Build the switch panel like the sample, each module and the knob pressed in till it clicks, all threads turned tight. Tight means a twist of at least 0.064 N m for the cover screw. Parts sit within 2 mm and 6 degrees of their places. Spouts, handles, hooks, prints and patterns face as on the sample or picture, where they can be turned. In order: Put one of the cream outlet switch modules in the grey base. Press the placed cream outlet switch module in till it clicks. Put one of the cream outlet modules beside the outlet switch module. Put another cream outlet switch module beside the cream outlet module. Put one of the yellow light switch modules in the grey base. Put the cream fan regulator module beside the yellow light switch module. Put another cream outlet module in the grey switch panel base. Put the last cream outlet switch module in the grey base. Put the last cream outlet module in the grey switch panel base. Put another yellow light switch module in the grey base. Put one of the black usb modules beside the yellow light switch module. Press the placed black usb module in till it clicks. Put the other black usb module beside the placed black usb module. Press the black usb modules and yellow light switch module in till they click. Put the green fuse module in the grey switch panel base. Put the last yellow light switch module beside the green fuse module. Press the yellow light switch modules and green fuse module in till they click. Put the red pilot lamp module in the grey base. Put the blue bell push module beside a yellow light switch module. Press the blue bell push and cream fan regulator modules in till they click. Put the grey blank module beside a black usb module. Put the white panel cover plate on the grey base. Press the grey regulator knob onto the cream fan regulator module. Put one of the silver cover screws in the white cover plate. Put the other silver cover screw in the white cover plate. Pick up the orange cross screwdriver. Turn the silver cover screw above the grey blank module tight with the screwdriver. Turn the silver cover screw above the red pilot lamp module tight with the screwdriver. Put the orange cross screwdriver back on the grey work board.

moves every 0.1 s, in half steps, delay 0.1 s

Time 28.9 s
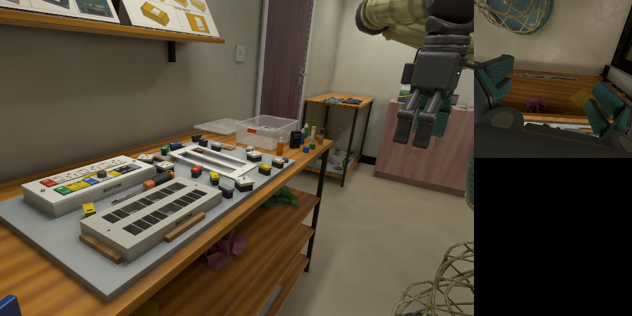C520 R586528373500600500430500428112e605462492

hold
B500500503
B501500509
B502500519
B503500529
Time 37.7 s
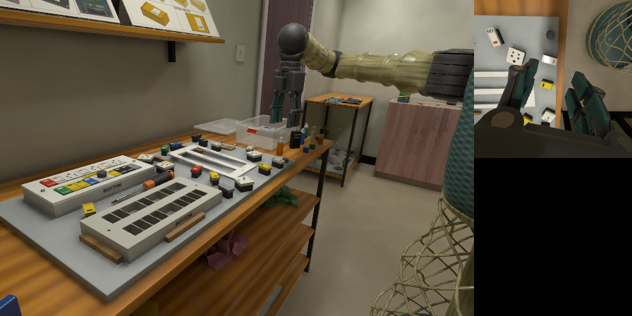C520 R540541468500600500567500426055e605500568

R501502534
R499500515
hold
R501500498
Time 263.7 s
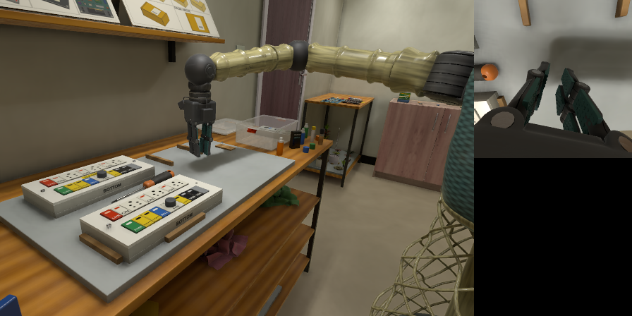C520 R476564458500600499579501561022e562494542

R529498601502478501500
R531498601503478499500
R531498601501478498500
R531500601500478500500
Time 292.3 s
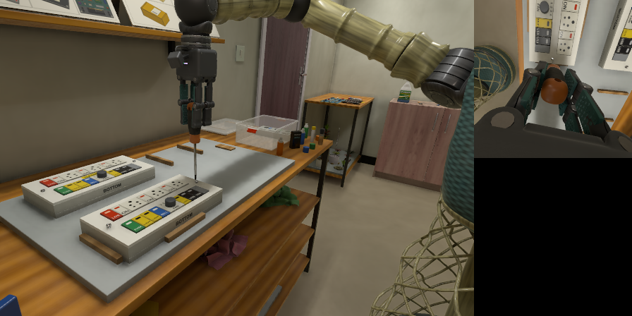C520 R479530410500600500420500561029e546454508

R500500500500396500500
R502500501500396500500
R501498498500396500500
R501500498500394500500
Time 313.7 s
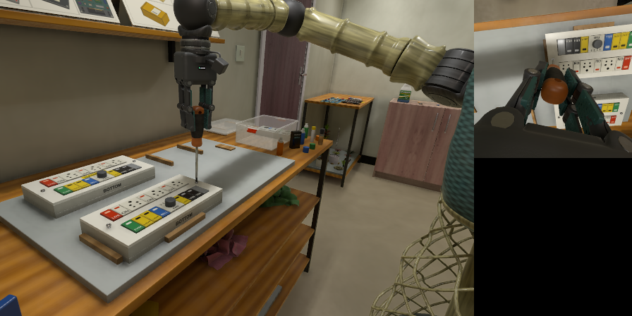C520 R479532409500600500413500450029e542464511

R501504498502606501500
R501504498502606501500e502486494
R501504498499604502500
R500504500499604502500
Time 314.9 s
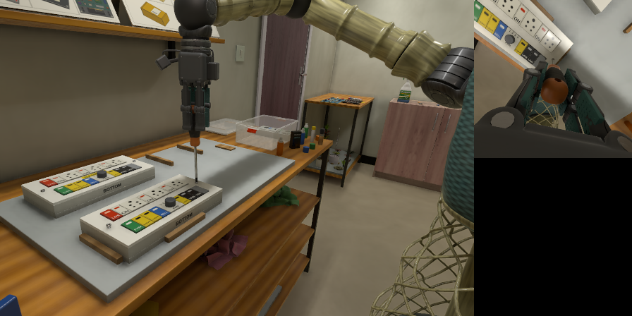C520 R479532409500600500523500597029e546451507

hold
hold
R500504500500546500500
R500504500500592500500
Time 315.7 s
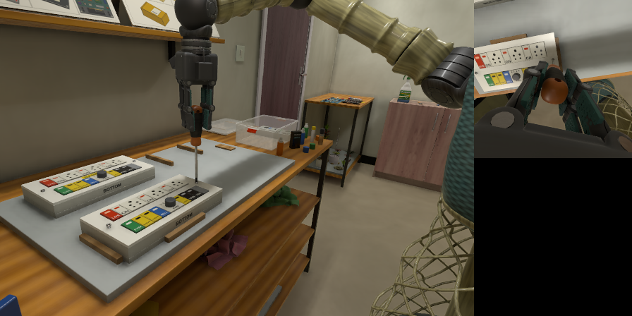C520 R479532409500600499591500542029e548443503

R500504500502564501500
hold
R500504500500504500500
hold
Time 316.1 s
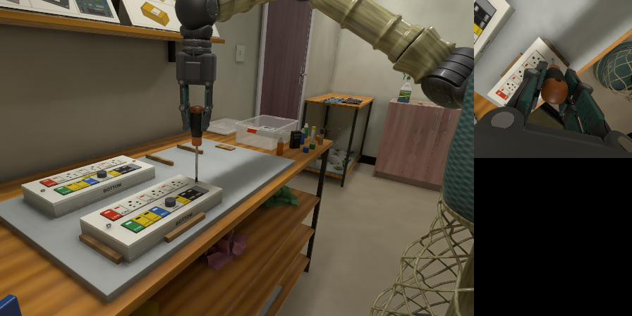C520 R479532409500600500600500495029e549439501

R500502500
R500496500
R500490500500496500500
R500488500500476500500
R500492500500450500500
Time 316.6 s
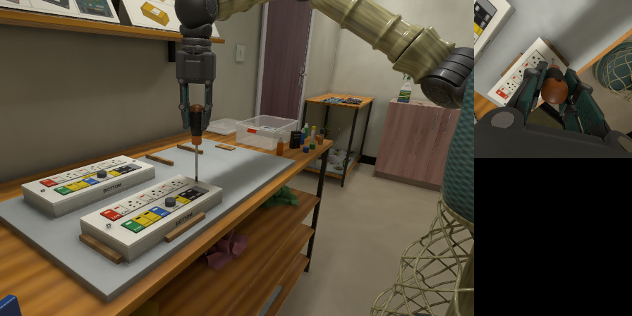C520 R479531409500600500600500499029e549439501

R500498500500424500500
R500500500500406500500
R501500498500398500500
R501500498500396500500
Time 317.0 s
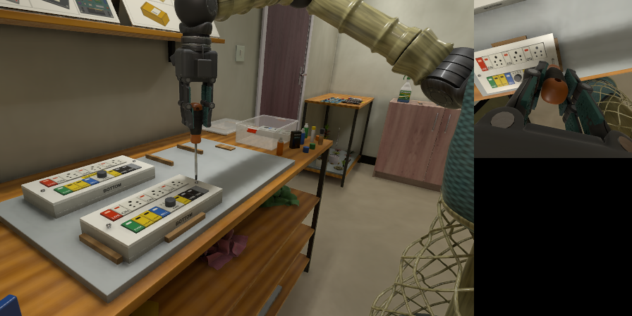C520 R479531409500600500583500556029e548444504

R501500498500394500500
R500500500500394500500e490534516
R502500501500396500500
R500500500500396500500
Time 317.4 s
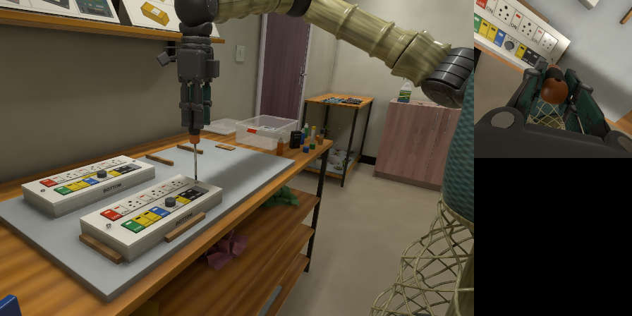C520 R479531409500600500517500598029e546450507

R501498498500394500500
R501498498500394500500
R503500499500394500500
R503500499498396499500e492530510
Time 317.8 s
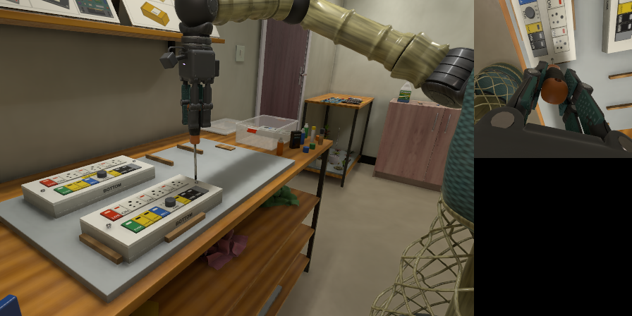C520 R479531409499600500441500581029e545455509

R500500500501396498500
R500500500501398498500
R501500498500414500500
R501498498500436500500
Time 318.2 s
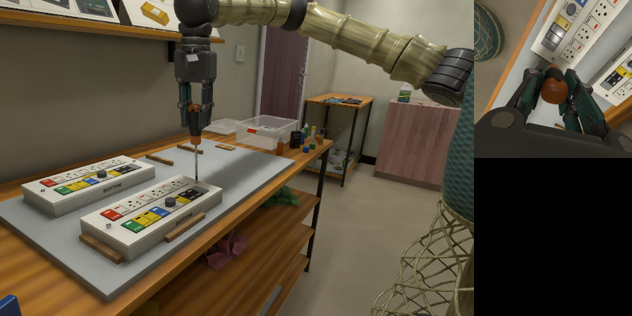C520 R479531409500600500401500517029e544461510

R503498499500466500500
R501500498
hold
R500498500500500500500
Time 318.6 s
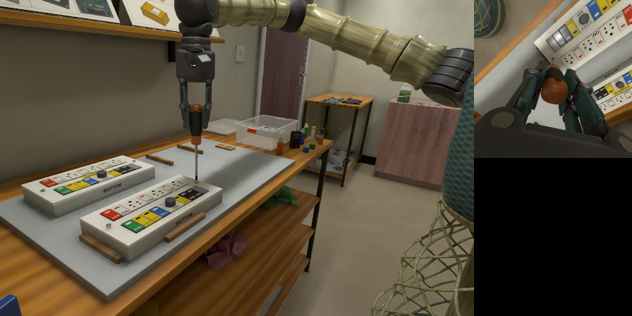C520 R479531409500600500400500495029e543462511

hold
R503500499
R503506499
R503512499500506500500
R501510498500542500500
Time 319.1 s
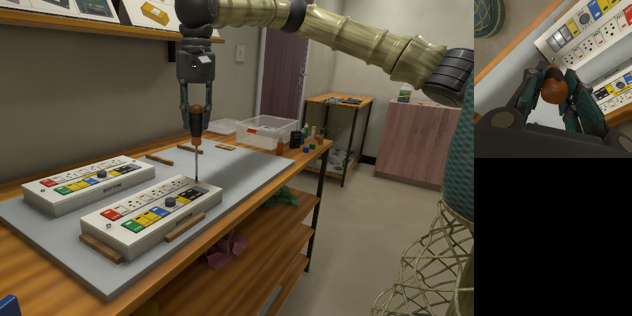C520 R479532409500600500400500495029e543462511

R501504498500582500500
R501504498500600500500e502488494
R500504500500602500500
R500504500500604500500
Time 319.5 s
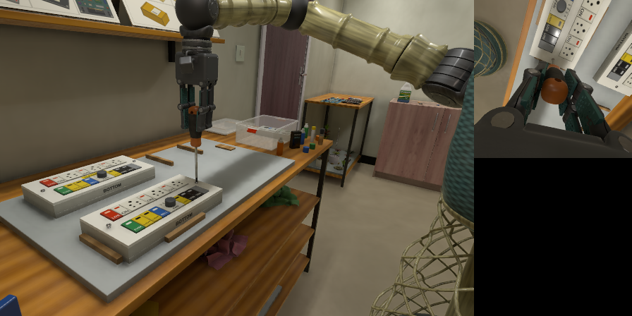C520 R479532409500600500415500552029e544460510

R500504500500604500500
R500504500502574501500
R500504500500534500500
hold
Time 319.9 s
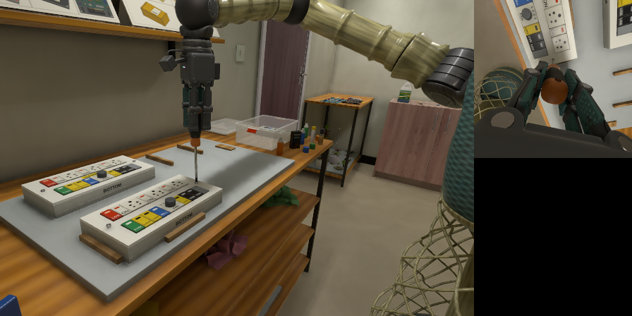C520 R479532409500600500458500591029e545456509

hold
R498504499500548500500
R498504499502584501500
R501502498502564501500
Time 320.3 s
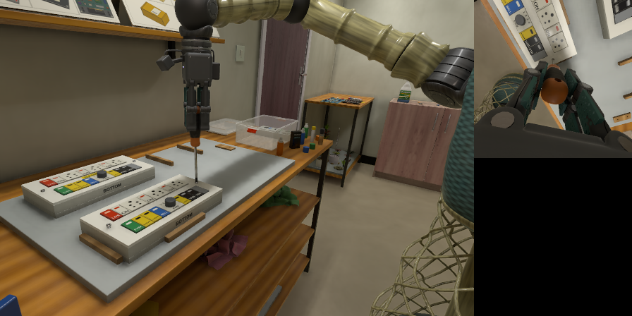C520 R479532409500600499480501598029e545455508

hold
hold
R499502502500506500500
hold
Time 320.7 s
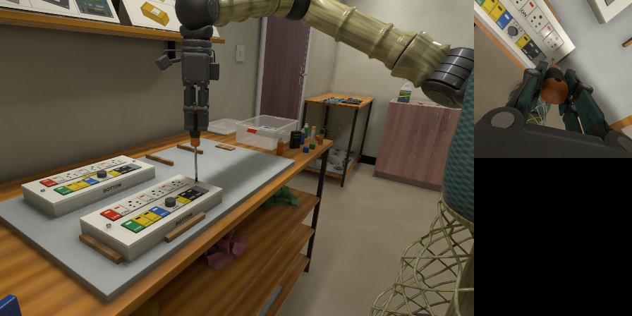C520 R479532409500600500497500600029e545452507

R500502500500504500500
R500502500500498500500
R498502499500494500500
R500496500500494500500
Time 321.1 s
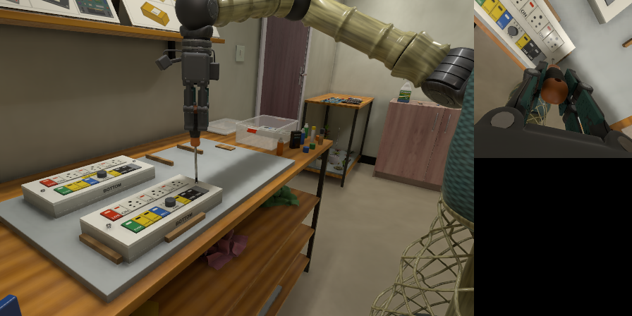C520 R479532409500600499497501600029e546453508

R501486498e499502502
R501474498
R499470497502498501500
R494474492502492501500
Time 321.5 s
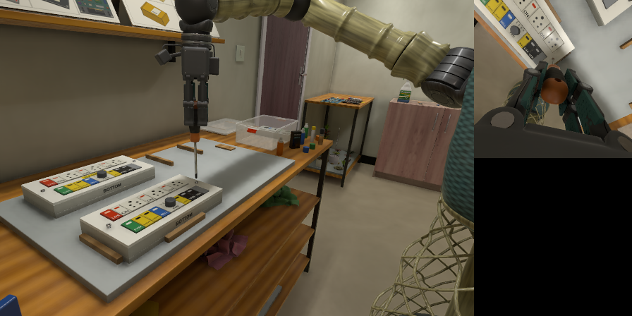C520 R479529409500600499494501600029e546453508

R489480482500484500500
R479488463500474500500
R467494447500468500500
R458500431500464500500
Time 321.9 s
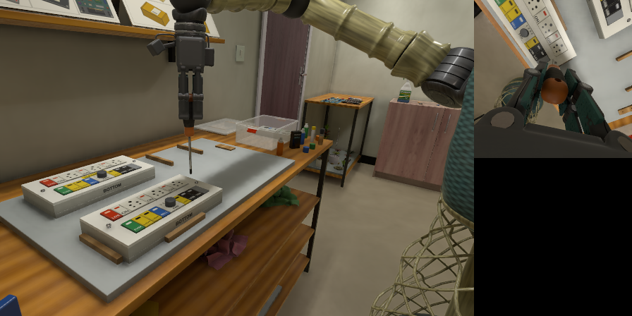C520 R475525404500600500479500598029e544451504

R451500420500464500500
R448500417499464502500
R449500415499462502500
R449498415499462502500
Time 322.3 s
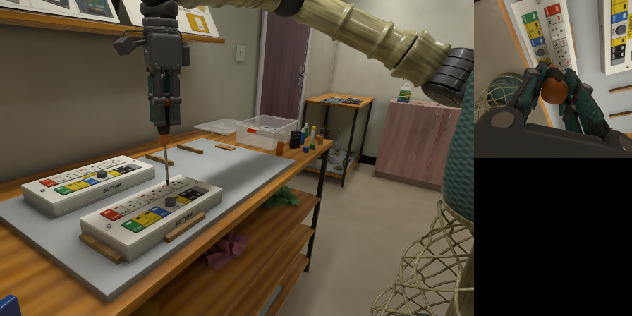C520 R465525387501600500453500588029e535453486

R448500417499464502500
R450500417499464502500
R451502422499464502500
R457510433499464502500
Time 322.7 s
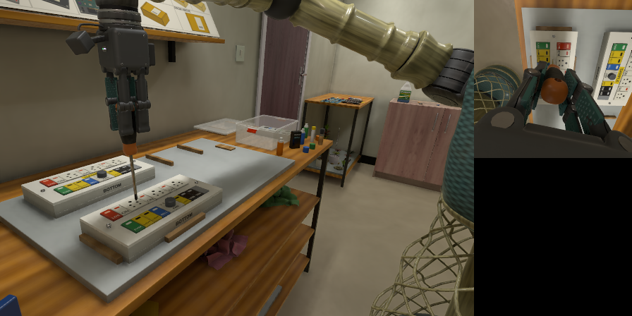C520 R454525368501600500430500572029e528457466

R467520449499464502500
R479520468499472502500
R487512481499474502500
R495504490499456502500
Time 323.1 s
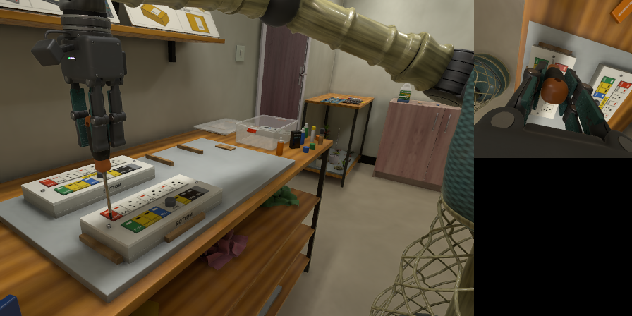C520 R447529358500600500415500553029e524463451

R499502497500432500500
R500500500500414500500
R500498500500402500500
R502498501500398500500
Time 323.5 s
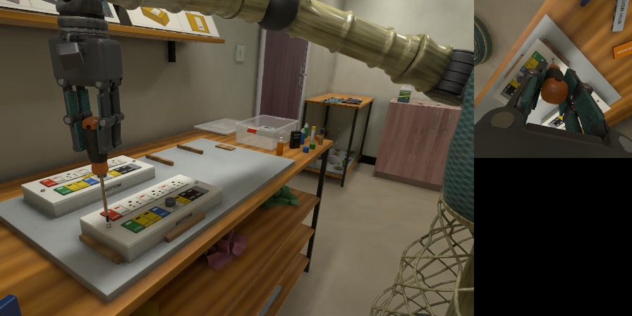C520 R446530357500600500400500501029e523466451

R502500501501398498500
R500500500501398498500
R500500500500396500500
R500498500500396500500
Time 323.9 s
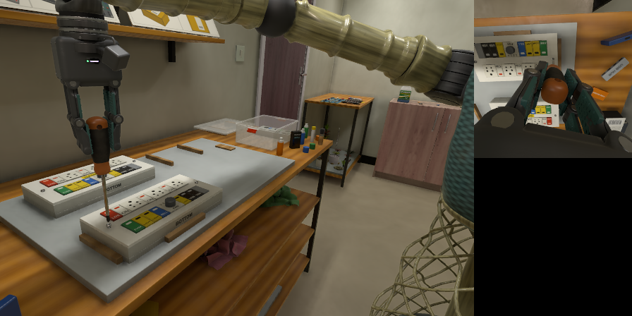C520 R446530357500600500428500430029e522470451

R502498501500398500500
R501500498501398498500
R501500498501396498500
R501500498498402499500
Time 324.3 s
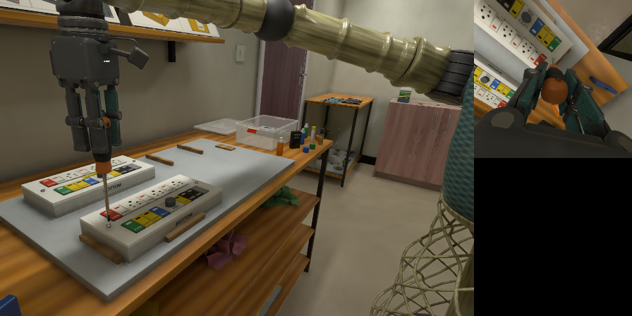C520 R446529357500600500498500400029e521473452

R502500501498412499500
R502500501500436500500
R501500498500470500500
R501498498
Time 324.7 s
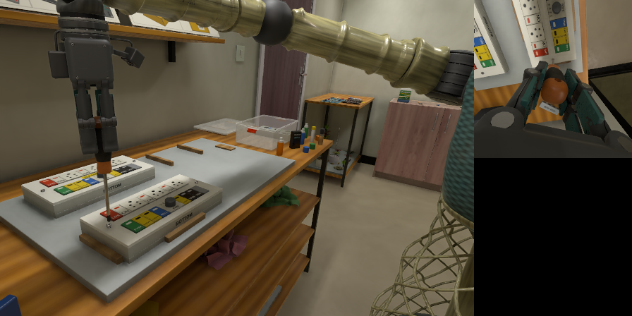C520 R447530358500600500552500415029e521475453

hold
hold
hold
R501510498
R501518498500506500500
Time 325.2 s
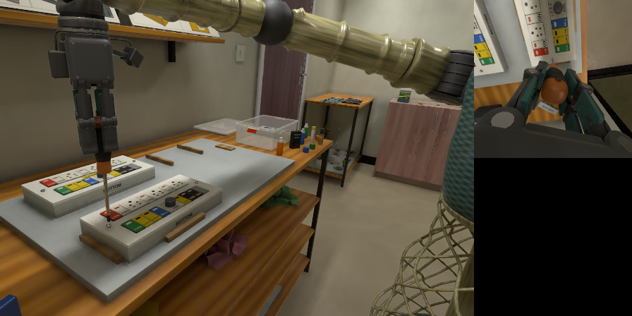C520 R447530358500600500553500415029e521475453

R501516498502532501500
R501508498500562500500
R499508497500586500500e506474494
R498508499500598500500e509468492
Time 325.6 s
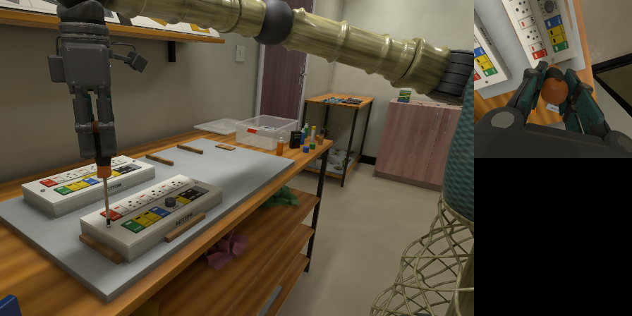C520 R447531357500600500531500405029e521475452

R501508498500604500500e506478496
R500508500500606500500
R500508500500604500500
R500508500500604500500
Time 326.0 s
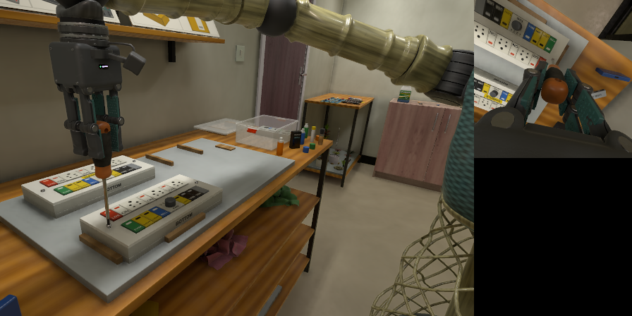C520 R447531357500600500457500410029e522469451

R501508498500604500500
R501508498500604500500
R501508498500606500500
R501508498500604500500
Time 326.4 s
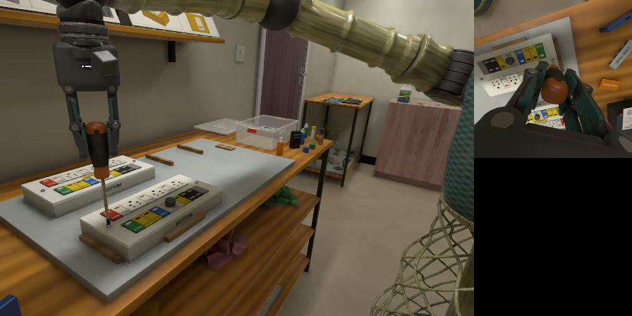C520 R447531357500600500406500466029e523466450

R501508498500604500500
R500508500500604500500
R500508500500604500500
R500508500500606500500
